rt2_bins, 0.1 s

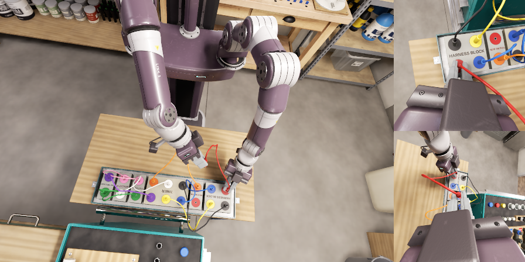R 532 93 278, 24 57 -79, 87 23 43, 10. L 568 231 70, 54 -19 -82, -34 -94 0, 11. Base. Camera 706 28 873, -42 6 -90, -8 99 11

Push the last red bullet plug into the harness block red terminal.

0 128 128 128 128 128 128 255 128 128 127 128 128 128 255 128 128 128
